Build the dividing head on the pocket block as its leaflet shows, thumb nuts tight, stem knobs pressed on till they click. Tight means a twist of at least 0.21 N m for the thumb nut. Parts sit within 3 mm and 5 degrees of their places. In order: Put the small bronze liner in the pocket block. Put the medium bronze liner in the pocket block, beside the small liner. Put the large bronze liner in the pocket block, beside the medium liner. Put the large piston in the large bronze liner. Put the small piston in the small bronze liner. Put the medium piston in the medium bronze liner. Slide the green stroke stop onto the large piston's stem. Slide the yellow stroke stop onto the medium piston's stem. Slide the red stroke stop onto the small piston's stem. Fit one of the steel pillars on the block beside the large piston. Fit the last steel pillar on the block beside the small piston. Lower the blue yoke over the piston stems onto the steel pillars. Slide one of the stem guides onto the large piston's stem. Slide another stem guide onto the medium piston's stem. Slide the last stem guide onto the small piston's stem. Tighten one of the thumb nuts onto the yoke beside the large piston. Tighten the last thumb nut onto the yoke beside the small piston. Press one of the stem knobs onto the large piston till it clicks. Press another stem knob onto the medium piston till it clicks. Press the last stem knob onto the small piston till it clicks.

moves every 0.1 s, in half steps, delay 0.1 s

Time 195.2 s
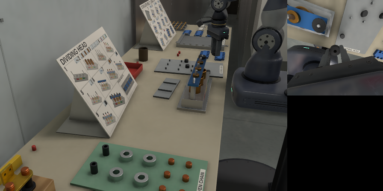C527 R578608568500600502468499595030e633492538

R477478441497464501500
R477480441498464499500
R475482440500464500500
R473484439499462502500
R474484442497464501500
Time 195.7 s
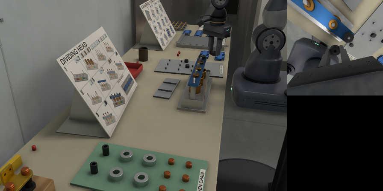C527 R572602551500600502437499578030e639492541

R471484442497464501500
R471488442498464499500
R471490440500462500500
R469490441499464502500
R469490441497464501500
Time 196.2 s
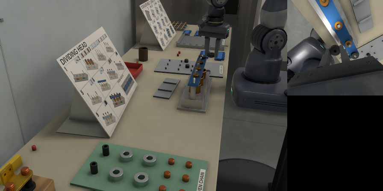C527 R564598534500600501414499551030e634492544

R468492440498462499500
R468494443500464500500
R468496443499464502500
R467496442497464501500
R465498441497464501500
